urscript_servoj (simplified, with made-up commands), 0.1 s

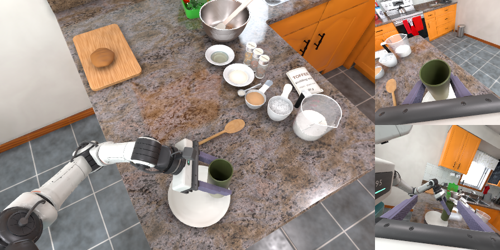R joints 27 29 6 138 -79 74 -22, 345 -60 293, 20 98 -7, 97 -19 16, 128. L joints 40 42 -22 124 -127 84 17, 543 171 129, 67 -39 -64, -50 -87 0, 66. Torso joints 357. Camera 346 -15 834, 23 48 -85, 88 -47 -3
right: servoj([0.4771, 0.5053, 0.1087, 2.4113, -1.3709, 1.2846, -0.3808])
right: rq_move(0)
left: servoj([0.6991, 0.7271, -0.3779, 2.1605, -2.2094, 1.4580, 0.2945])
left: rq_move(124)
set_torso([0.357])

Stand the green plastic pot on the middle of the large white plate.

right: servoj([0.4733, 0.5048, 0.1097, 2.4122, -1.3726, 1.2844, -0.3826])
left: servoj([0.5493, 0.8137, -0.2847, 2.3127, -2.1865, 1.4414, 0.3353])
left: rq_move(134)
